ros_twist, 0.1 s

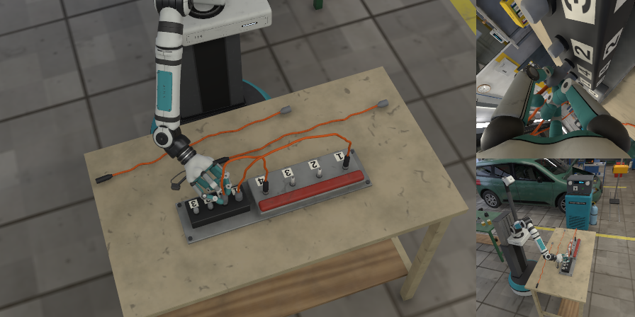R 746 -125 891, 74 48 -47, -52 85 4, 15, tips 0 -20 150, -20 6 94, 6 11 143, -6 12 143, -25 -8 108. Base. Camera 1724 -279 2618, -53 11 -84, 27 96 -4

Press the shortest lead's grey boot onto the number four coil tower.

twist: {linear: {x: 0.002, y: -0.003, z: -0.009}, angular: {x: 0.00, y: 0.00, z: 0.00}}
gripper: {position: 0.000}
thumb: {thumb_x: 0.000, thumb_y: 0.000, thumb_z: 0.000}
index: {index_x: 0.000, index_y: 0.000, index_z: 0.000}
middle: {middle_x: 0.000, middle_y: 0.000, middle_z: 0.000}
ring: {ring_x: 0.000, ring_y: 0.000, ring_z: 0.000}
little: {little_x: 0.000, little_y: 0.000, little_z: 0.000}
cmd_vel: {linear: {x: 0.000, y: 0.000}, angular: {z: 0.00}}
